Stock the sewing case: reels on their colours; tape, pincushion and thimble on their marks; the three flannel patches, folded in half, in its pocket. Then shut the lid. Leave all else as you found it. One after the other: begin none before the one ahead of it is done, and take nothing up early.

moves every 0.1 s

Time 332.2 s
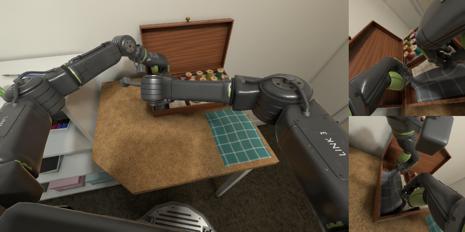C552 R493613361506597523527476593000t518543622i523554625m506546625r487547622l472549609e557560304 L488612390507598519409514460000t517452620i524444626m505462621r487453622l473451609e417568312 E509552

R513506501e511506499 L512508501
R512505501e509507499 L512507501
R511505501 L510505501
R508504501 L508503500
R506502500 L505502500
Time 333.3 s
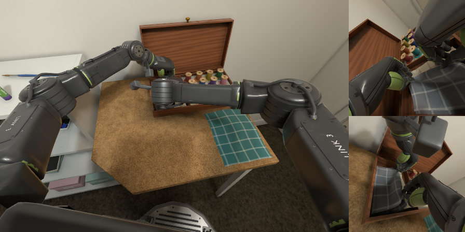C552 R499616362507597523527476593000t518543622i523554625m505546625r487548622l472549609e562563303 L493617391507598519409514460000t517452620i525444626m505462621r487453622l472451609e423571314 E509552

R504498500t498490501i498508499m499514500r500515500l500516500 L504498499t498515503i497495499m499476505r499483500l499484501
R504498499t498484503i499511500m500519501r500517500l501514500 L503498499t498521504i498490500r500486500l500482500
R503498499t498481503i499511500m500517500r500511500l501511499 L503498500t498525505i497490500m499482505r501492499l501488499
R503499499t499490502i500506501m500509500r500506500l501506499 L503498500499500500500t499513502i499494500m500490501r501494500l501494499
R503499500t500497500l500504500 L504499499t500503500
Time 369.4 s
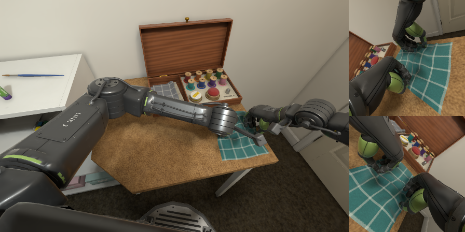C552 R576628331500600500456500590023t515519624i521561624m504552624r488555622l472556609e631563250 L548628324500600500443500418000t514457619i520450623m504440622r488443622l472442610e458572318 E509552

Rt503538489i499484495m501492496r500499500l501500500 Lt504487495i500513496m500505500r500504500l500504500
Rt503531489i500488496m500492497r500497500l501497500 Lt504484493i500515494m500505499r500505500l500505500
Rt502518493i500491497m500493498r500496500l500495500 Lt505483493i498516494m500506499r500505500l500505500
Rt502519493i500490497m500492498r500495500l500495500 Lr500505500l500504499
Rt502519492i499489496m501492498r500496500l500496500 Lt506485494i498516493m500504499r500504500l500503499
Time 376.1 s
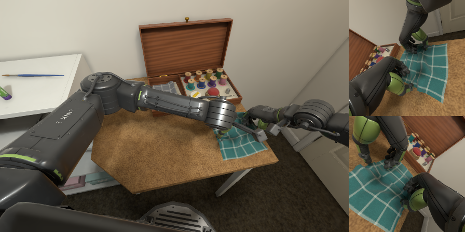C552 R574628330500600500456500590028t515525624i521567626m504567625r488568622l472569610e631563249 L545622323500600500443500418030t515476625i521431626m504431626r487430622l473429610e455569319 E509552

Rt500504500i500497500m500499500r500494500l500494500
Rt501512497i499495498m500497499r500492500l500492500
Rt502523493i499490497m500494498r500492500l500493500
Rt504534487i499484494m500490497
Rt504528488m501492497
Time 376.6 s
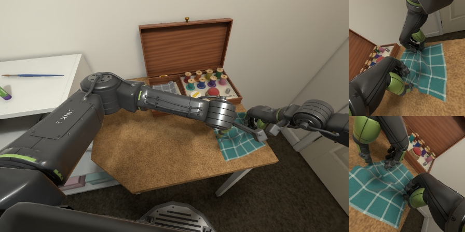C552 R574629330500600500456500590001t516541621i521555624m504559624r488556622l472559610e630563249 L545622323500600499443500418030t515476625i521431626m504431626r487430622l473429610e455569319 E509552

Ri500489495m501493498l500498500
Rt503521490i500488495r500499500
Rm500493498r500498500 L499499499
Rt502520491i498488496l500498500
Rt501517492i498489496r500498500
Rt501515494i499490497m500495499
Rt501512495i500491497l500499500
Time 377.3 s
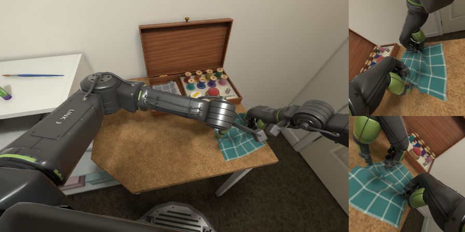C552 R574628330500600500456500590000t516541622i521555624m504556624r488553622l472555610e631563249 L545622323500600500443500418030t515476625i521431626m504431626r487430622l473429610e455569319 E509552

Rt502518493i500488496m500494499r500499500
Rt502520491i499487495m500494498l500498500
Rt502521491m501494498r500498500
Rt502522490i499487494m501493497
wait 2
R499499499500500501500
R500499499500500502500
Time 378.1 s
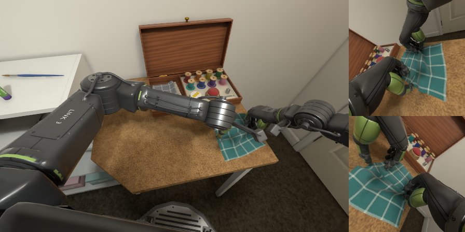C552 R574628330499600500456499590000t516542622i522555625m504555624r488551622l472553610e631563249 L545622323500600499443500418030t515476625i521431626m504431626r487430622l473429610e455569319 E509552

R500497499499500503500
R500494499499501504500i498486494l501499500
R500491499499501505500
R501490499499501506500m500493497r500499500
R501490499498501507500
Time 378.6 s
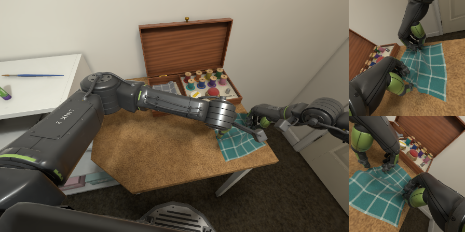C552 R575625330489599498458498591000t516542622i522555625m504555625r488551622l473552610e631562247 L545622323500600500443500418030t515476625i521431626m504431626r487430622l473429610e455569319 E509552

R501490499498501506500
R500490499499501505500
R500492499499501505500
R500494499499501504500
R500495499500501502500
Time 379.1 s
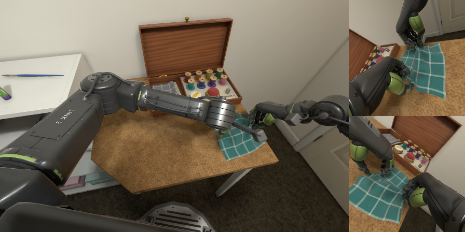C552 R575621330480598496460496591000t516542622i522555625m504555624r488550622l473552610e632562245 L545622323500600500443500418030t515476625i521431626m504431626r487430622l473429610e455569319 E509552

R499497499500501501500
hold
hold
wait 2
R499497500 L499498499501498500500t500502500i500498500m500498500r500498500l500497500
R498496500 L500498499501496500500
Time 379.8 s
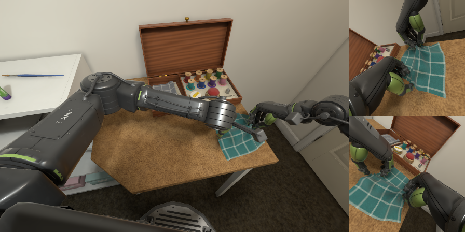C552 R575621330480598496460496592000t516542622i522555625m504555624r488550622l473552610e632561245 L545622323500600500444500417031t515476625i521430626m504430626r487430622l473428610e455569318 E509552

R498494500500501501500 L500497498500495500500
R498493500 L500496497500493500500
R497491500499502501500 L500496497500492499500
R496490500 L501496497500491499500
R497490500499502500500 L501495497500490500500
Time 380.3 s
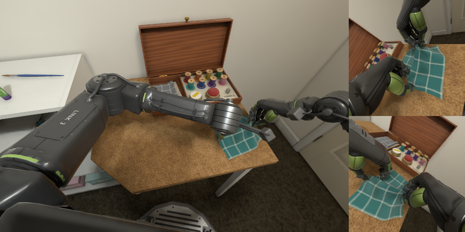C552 R574617330478597495463496593000t516542622i522555625m504555624r488550622l473552610e632561245 L546621322501600500456500410034t515478625i521429626m504429626r487428622l473426610e459570318 E509552

R497491501500502501500 L501495497500490500500
R497492501500502501500 L501496497500491500500
R497492500 L500496497501493500500
R498493500499501500500 L500497498501494500500
R498495500 L500498498500496500500
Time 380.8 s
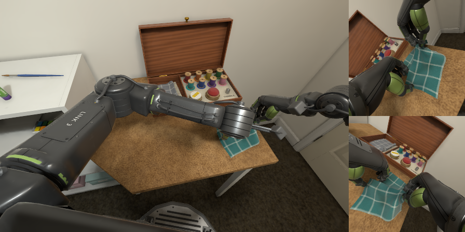C552 R573613331477597495466497594000t516542622i522555625m504555624r488550622l473552610e632560245 L546619321500600501471501404034t515478625i521429626m504429626r487428622l473426610e464570317 E509552

hold
hold
hold
L498501501
L498504502
L498506502
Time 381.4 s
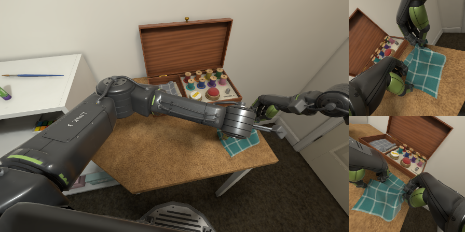C552 R573613331477597495466497594000t516542622i522555625m504555624r488550622l473552610e632560246 L546619321500600500472500404034t515478625i521429626m504429626r487428622l473426610e464571317 E509552

L498506502
L498505502
L499505502500500500500
hold
hold
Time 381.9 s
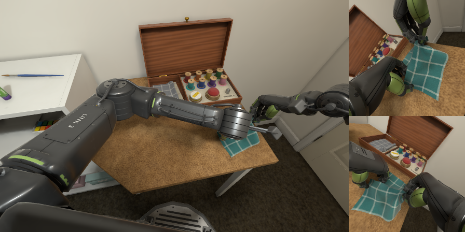C552 R573613331477597495466497594000t516542622i522555625m504555624r488550622l473552610e632560246 L546623323500600500472500404034t515478625i521429626m504429626r487428622l473426610e464573316 E509552

L499499499
hold
Lt500493500i500506500m500506500r500506500l500503500
hold
Li500506500m500506500r500506500l500503499
Lt500495500i500506500m500506500r500506500l500505499
Lt500495500i500506500m500506500r500506500
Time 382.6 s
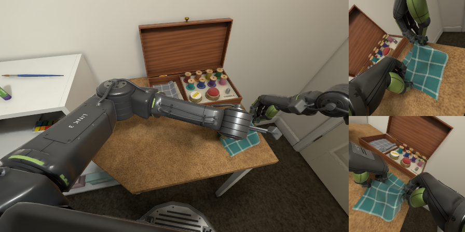C552 R573613331477597495466497594000t516542622i522555625m504555624r488550622l473552610e632560246 L546623323500600500472500404019t515470625i521436626m504436626r487436622l473430609e464573316 E509552

Lt500495500i500506500m500506500r500506500l500505500
Lt500495500i500506500m500506500r500506500l500504500
Lt500495500i500506500m500506500r500506500l500504500
Lt500495500i500507500m500506500r500506500l500504500
Lt500494499i500507499m500506499r500506500l500504500
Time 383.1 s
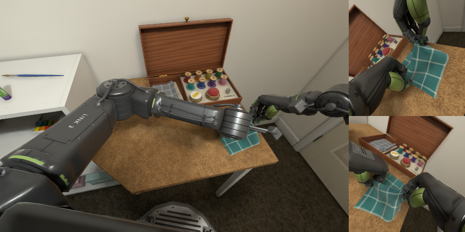C552 R573613331477597495466497594000t516542622i522555625m504555624r488550622l473552610e632560246 L546623323500600500472500404004t515463625i521444626m504445626r487445622l472437609e464573316 E509552

Lt500494499i500508498m500506499r500506499l500504500
Lt500493499m500506499r500506499l500504500
Lt500496499i500503499m500501499l500507500
Lt501485495i499509497m501504498l500510500
Rt502521490 Lt503475490i498515494m501507496
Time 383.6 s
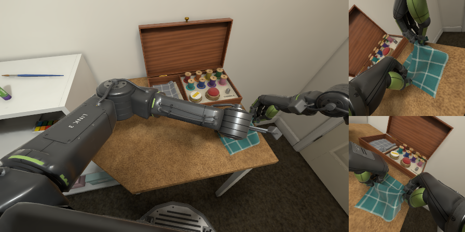C552 R573613331477597495466497594000t516542622i522555625m504555624r488550622l473552610e632560246 L546623323500600500472500404000t515462625i522447626m504449626r487453621l472447609e464573316 E509552

Lt504469485i498519491m501509495
Li498519492
hold
hold
hold
Lt504470486m501509496
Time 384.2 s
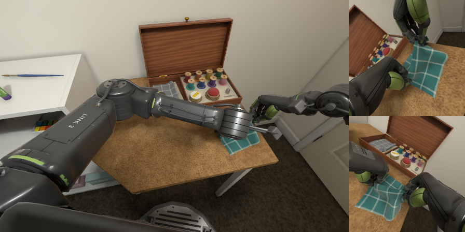C552 R573613331477597495466497594000t516542622i522555625m504555624r488550622l473552610e632560246 L546623323500600500472500404000t515460624i522449626m503450625r487453621l472451609e464573316 E509552

R499497499 L498497499e500496501
R499495499 L498494500500502500500e499493502
R499492500501501500500 L497489501500503500500
R498490500 L497483501500505500500
R497487500501500499500 L496479502500506500500
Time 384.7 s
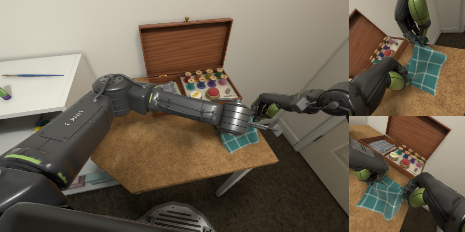C552 R573611331477597495467496594000t516542622i522555625m504555624r488550622l473552610e632559245 L546620323500600500469500405000t515460625i522449626m503450625r487453621l472451609e462569318 E509552

R497485500 L495477503500507500500
R497484501500500498500 L494476503500507500500t504470486i497519492
R496484501500501498500 L494475503500507500500
R494483500 L493475503500507500500
R493482500501501500500 L491476503501506500500e489484503
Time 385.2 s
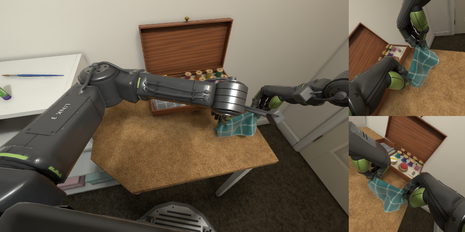C552 R571603332479598496467497594000t516542622i522555625m504555624r488550622l473552610e632557247 L543606325500600500455500410000t514459624i521448626m503450626r487453621l472451609e456563319 E509552

R492480501501502500500 L490476504501505500500
R491480501500502500500 L489476504501504500500
R490480501500502500500 L489477504502504501500
R490480501500502500500 L489477504502504501500
R491481501500502500500e498492508 L489478504501504500500
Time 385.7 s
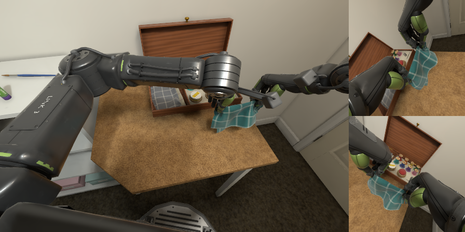C552 R567592333479598498471496596000t516542622i522555625m504555624r488550622l473552610e631555250 L538594328499600503448502415000t514459624i521448626m502450626r487453621l472451609e450555320 E509552

R491483501500502500500t502521490e498492507 L490480503501504500500
R493486500e498494505 L492485502501503500500m502510495e495495500
R495490500500501500500i498485494e499499502 L494489502501502500500e495494500
R497494500e499498502 L496493501
hold
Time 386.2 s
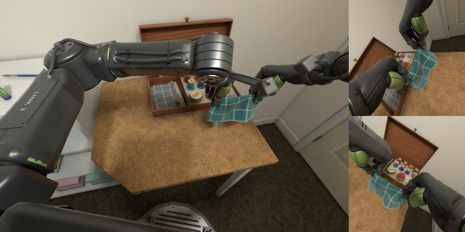C552 R564586333478598498473496596000t516543622i522555625m504554624r488550622l473552610e630552253 L535587329499600505444503417000t514459624i521448626m502450626r487453621l472451609e446551320 E509552

R499498499t502521490
Rm501494497l500499500
hold
hold
hold
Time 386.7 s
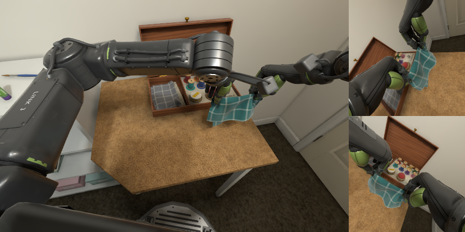C552 R564586333478598498473496596000t516543622i522555625m504554624r488550622l473551610e630552253 L535587329499600505444503417000t514459624i521448626m502450626r487453621l472451609e446551320 E509552

hold
L499498499
hold
hold
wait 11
R498499499 L497499499
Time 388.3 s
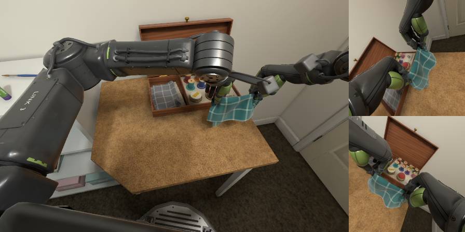C552 R564586333478598498473496596000t516543622i522555625m504554624r488550622l473551610e630552253 L535586329499600505444503417000t514459624i521448626m502450626r487453621l472451609e446551320 E509552

R494498499500501500500 L493499500500501500500
R488498499500502500500 L488499502
R480498499500504500500 L480498504501502500500
R474498498500505501500 L474497505501503500500
R468497498499506501500 L468497506501504500500
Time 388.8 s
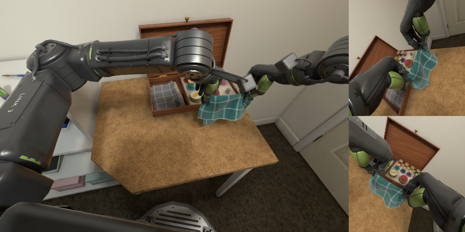C552 R554586333477597499479496598000t516543622i522555625m504554624r488550622l473551610e628551257 L525586332499600506441504419000t514459624i521448626m502450626r487453621l472451609e437552320 E509552

R465497498499507501500 L465497506501504500500
R463498498499507501500 L464498507501504500500
R463498497499506501500 L464497507501504500500
R464498497499506501500 L465497507500504500500
R464497498499507501500 L465497507501504501500e464499486
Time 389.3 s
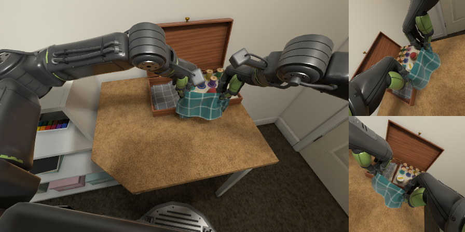C552 R535585332476597500492498600000t516543622i522555625m504554624r488550622l473551610e620549272 L506585336500600507435505424000t514459624i521448626m502450626r487453621l472451609e417554314 E509552

R463497498500507502500 L465497507501504501500
R463498498500507502500e473493528 L465497506501504500500
R463498497499507501500e470491528 L466498506501505500500
R464497498499507501500 L467497508501504500500
R466498501498508502500 L470497511501504500500
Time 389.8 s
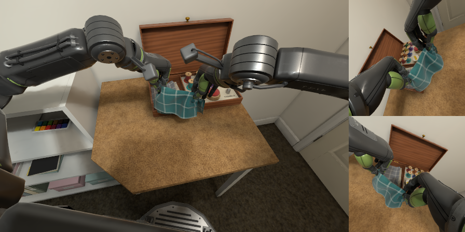C552 R515584331473596502505500600000t516543622i522555625m504554624r488550622l473551610e604546288 L488584340500600510429507430000t513459624i521448626m502450626r487453621l472451609e399555304 E509552

R470499505497509502500 L474498515501505500500
R475499509495510502500 L479499521501505500500
R478499513494512502500 L484499525502506500500
R480499514494513503500 L487499527502506500500
R480499515493513503500 L488500527502506500500
